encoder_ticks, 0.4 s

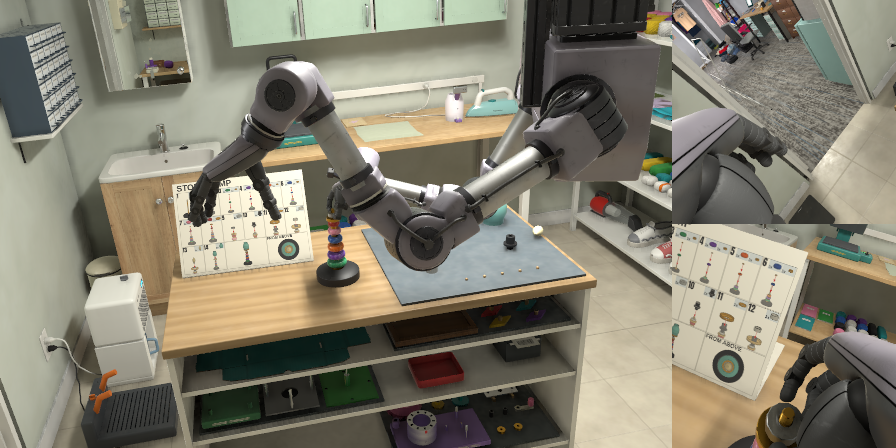R joints 22 -3 84 -30 -76 78, 605 -319 202, 33 17 -93, 34 -94 -5, 20, tips 16 22 108, 23 71 109, 5 43 74, -11 40 66, -27 38 59. L joints 57 26 95 27 -114 3, 593 425 535, 0 0 -100, -100 0 0, 96, tips 15 12 123, 26 -105 124, 5 -106 125, -16 -106 122, -40 -102 103. Torso joints 801. Base. Camera 254 1270 901, 19 -89 -41, -98 -18 -8
2293,2014,2999,1711,1184,2936,20,16,22,108,23,71,109,5,43,74,-11,40,66,-27,38,59,2695,2349,3131,2361,746,2077,96,15,12,123,26,-105,124,5,-106,125,-16,-106,122,-40,-102,103,801,0,0,2048

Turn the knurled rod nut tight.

2284,2201,3069,2285,1235,2324,20,15,22,108,23,71,109,5,43,74,-11,40,66,-27,37,59,2695,2348,3130,2359,746,2076,96,15,12,123,26,-105,124,5,-106,125,-16,-106,122,-40,-102,103,801,0,0,2048
